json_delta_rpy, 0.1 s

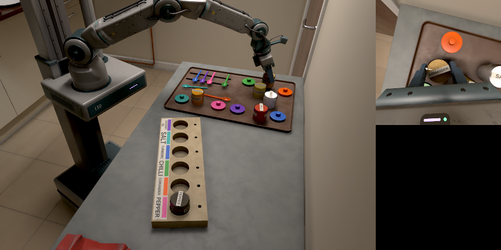R 656 476 66, 30 24 -92, 63 -78 0, 50. Base. Camera 1032 -592 679, -47 61 -63, 80 60 -1

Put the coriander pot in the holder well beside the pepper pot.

{"arm": {"position": {"x": 0.6, "y": -7.4, "z": 24.1}, "rotation": {"roll": 0.0, "pitch": 0.0, "yaw": -1.0}, "grip": 0.37}}
